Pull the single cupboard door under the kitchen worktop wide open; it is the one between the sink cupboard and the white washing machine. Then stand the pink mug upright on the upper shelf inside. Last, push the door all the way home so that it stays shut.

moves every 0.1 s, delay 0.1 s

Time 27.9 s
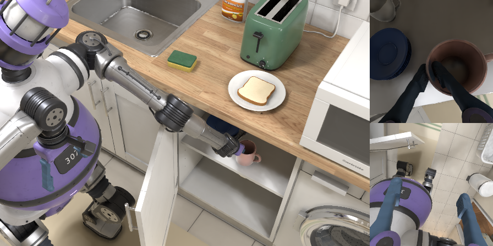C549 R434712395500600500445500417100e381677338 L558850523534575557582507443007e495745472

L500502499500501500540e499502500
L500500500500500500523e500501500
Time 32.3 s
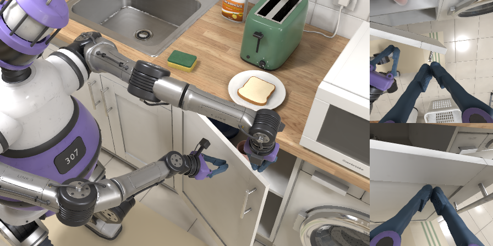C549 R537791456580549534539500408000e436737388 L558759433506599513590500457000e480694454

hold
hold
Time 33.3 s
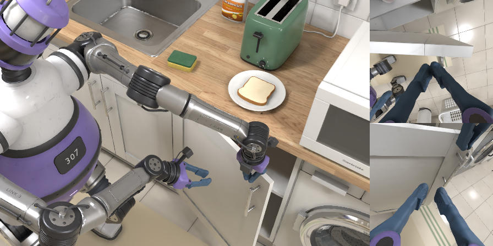C549 R519788439581555521524501403039e429733366 L554787440504600506578500438000e480699453

R468495472499507504522 L506521511503506497500
R467496472500508505500 L512512515507503494500
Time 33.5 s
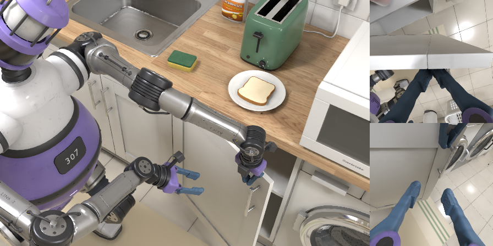C549 R512787433580558516519501402054e425732360 L555792442507600507575500434000e481701453

R467496472500508505526 L519506519510501491500
R468495472499507504500 L523507523512500489500
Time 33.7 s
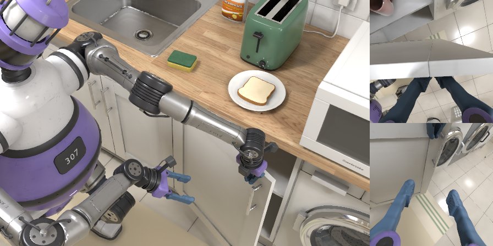C549 R504786426579561511513502401075e421730354 L559793446513598515575500433000e481704452

R468495472499508504525 L524507523513500488500
R468496472499508505500 L523508522513500487500
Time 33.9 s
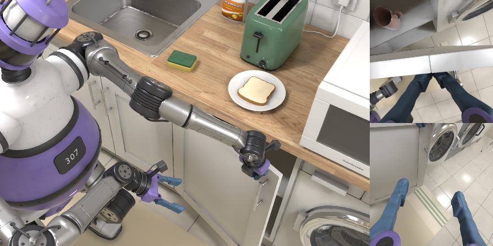C549 R497785420578563506507501400095e417728349 L564795452522595524574500433000e481709451

R469496474499507504500 L522508521513500487500
R475497478499506503500 L521509521513500488500
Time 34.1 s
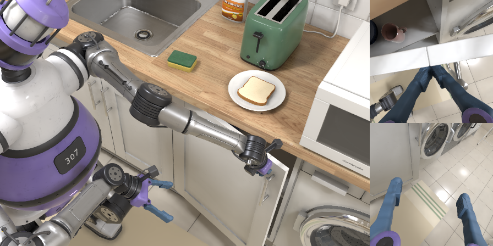C549 R490784414576565502502501400100e412727345 L569797457530589534574500433000e480714450

R482498484499504503500 L520509521512500488500
R491499492 L519509520511500489500
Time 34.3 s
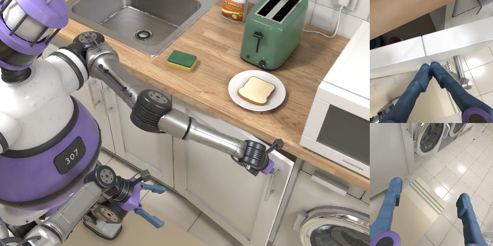C549 R486783410575566499498500400100e410726342 L574799462538582542574500433000e480720450

R497500498500501501500 L517509518511500490500
L516509517509499491500
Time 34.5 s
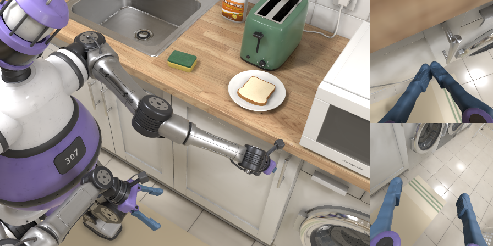C549 R486783410574567498498500400100e409725342 L577801466544576549574500433000e481727451

L514508516508500492500
L511506514506500494500
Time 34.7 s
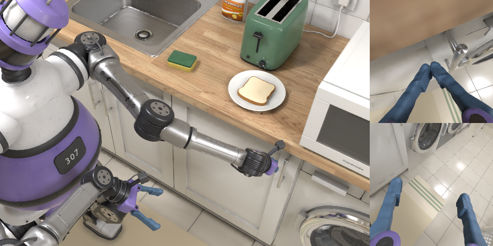C549 R486783410574567498498500400100e409725342 L581803470548570554575500434000e482732452

L509505510504500496500
L507503507503500497500
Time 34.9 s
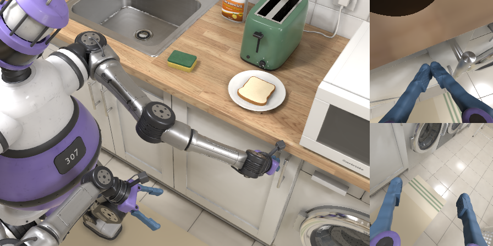C549 R486783410574567498498500400100e409725342 L582804472549567556575500434000e482734453

L504502505
L502501503501500499500
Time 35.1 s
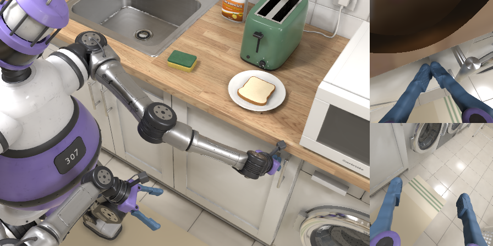C549 R486783410574567498498500400100e409725342 L583804473551565557575500434000e483736455

hold
hold
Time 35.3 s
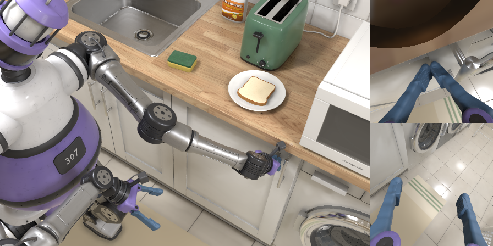C549 R486783410574567498498500400100e409725342 L583804473551564557575500434000e483737455

L496500493498501502500
L489499482496502504500
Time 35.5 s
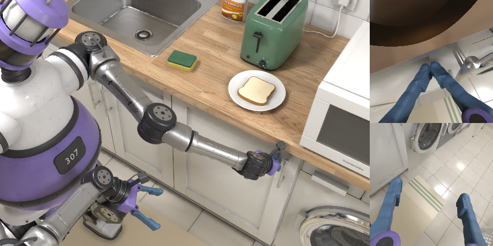C549 R486783410574567498498500400100e409725342 L583804473551565557575500434000e483737455

L483497471494503506500
R500499499 L479496466493503507500
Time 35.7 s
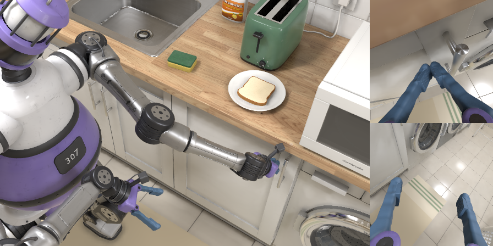C549 R486783410574567498498500400100e409725342 L579804465549570552573500432000e480733451

L481496468494503506500
R500500500 L483498473495502505540e493484493
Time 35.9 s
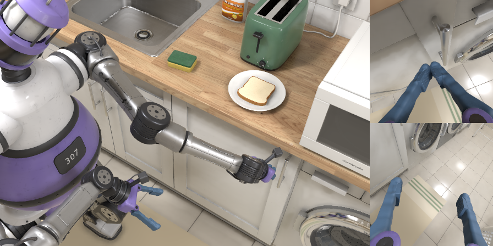C549 R486783409574567498498500400100e409725342 L575803458547575547571500430000e478729449

L487499479496501504540e498485497
L491498484497501503540e501487499
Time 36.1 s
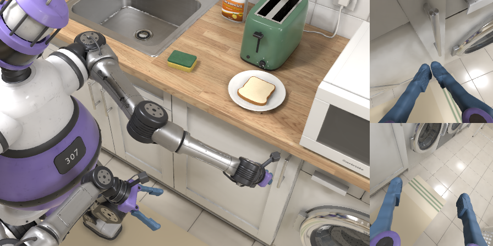C549 R486783410574567498498500400100e409725342 L572803453545577544571500429021e477726448

L495499492498501502540e501493499
L499500498499500501540
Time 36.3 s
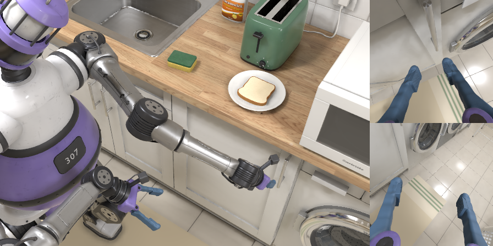C549 R486783410574567498498500400100e409725342 L571802451544579543570500429047e477724448

L500500500500500500540
L500500500500500500520
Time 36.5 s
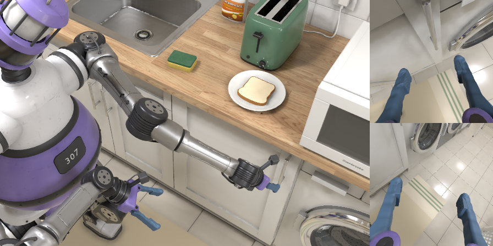C549 R486783410574567498498500400100e409725342 L571802451544579543570500429096e477724447

L500500500
hold
